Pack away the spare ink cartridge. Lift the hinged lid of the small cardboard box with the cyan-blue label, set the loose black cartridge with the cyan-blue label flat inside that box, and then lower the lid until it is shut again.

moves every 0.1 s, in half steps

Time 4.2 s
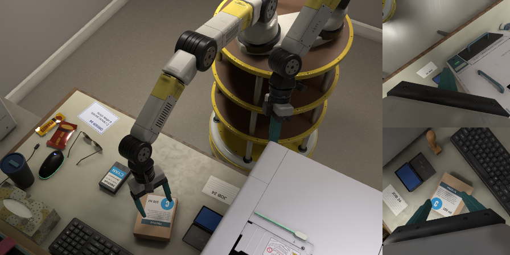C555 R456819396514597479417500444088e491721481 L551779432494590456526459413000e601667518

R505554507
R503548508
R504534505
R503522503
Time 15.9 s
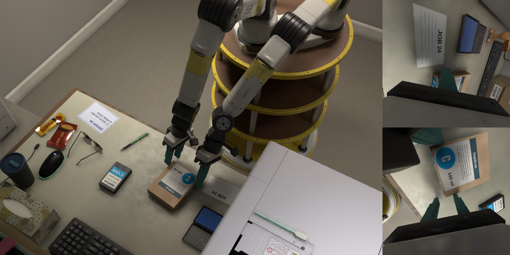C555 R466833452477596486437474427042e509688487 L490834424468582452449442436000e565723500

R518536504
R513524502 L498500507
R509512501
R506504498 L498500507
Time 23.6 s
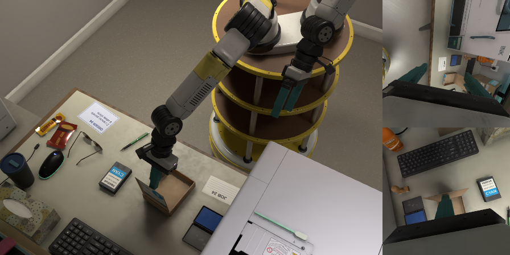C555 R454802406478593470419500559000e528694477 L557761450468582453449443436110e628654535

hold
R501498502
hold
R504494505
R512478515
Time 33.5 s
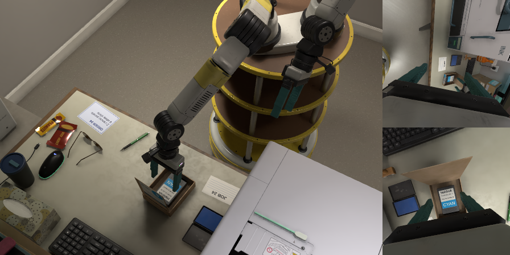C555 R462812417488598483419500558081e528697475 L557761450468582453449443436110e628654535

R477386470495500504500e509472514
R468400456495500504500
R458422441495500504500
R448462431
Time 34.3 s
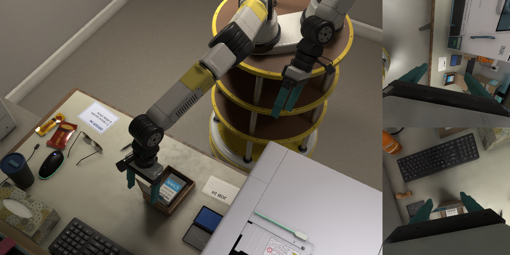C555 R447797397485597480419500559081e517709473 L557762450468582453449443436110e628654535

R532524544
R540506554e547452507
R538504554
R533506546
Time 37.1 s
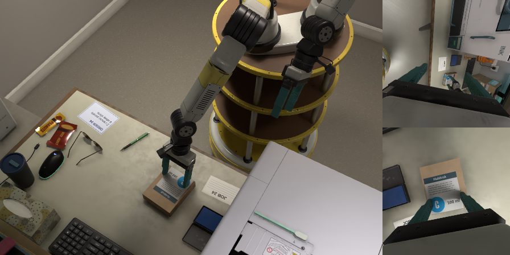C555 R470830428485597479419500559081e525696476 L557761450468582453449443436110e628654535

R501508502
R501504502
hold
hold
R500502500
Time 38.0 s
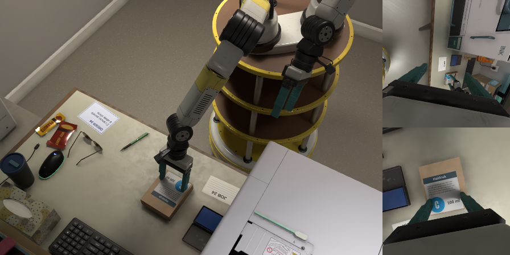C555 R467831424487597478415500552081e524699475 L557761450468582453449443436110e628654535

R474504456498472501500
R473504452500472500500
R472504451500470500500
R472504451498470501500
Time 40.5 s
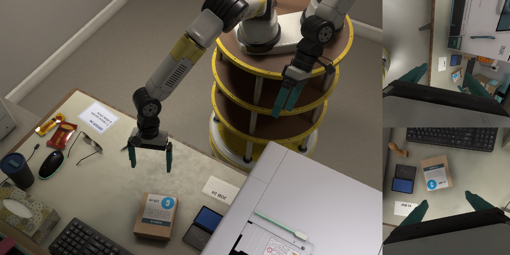C555 R452803425496597475401500515110e512687487 L557761450468582453449443436110e628654535

hold
hold
hold
hold
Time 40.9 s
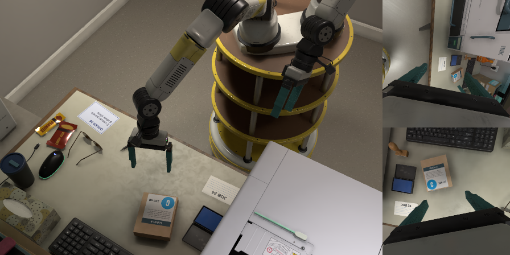C555 R452803425496597475401500515110e512687487 L557761450468582453449443436110e628654535

done
